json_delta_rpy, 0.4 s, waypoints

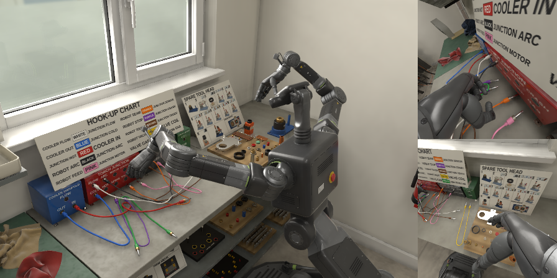R 395 -281 332, -27 55 -79, 94 -3 -34, 96, tips 15 -12 123, 21 106 124, 4 106 125, -13 107 122, -28 104 102. L 631 366 90, 23 -2 -97, -9 -100 0, 9, tips 18 -30 107, 18 -64 108, 6 -44 74, -10 -40 66, -21 -39 60. Base. Camera -429 1182 974, 56 -69 -47, -77 -64 2

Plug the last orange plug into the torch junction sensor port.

{"right": {"position": {"x": 0.4, "y": -0.1, "z": -0.2}, "rotation": {"roll": 0.1, "pitch": 0.0, "yaw": 0.0}, "thumb": {"thumb_x": -0.1, "thumb_y": 0.0, "thumb_z": 0.0}}, "left": {"position": {"x": 23.0, "y": 6.0, "z": -93.0}, "rotation": {"roll": 0.1, "pitch": 0.1, "yaw": 0.0}, "thumb": {"thumb_x": -0.4, "thumb_y": 0.7, "thumb_z": 0.0}, "index": {"index_x": -0.1, "index_y": -0.2, "index_z": 0.1}, "middle": {"middle_x": 0.0, "middle_y": 0.5, "middle_z": 0.2}, "ring": {"ring_x": -0.1, "ring_y": -0.1, "ring_z": -0.7}, "little": {"little_x": 0.3, "little_y": 0.0, "little_z": 0.2}}}
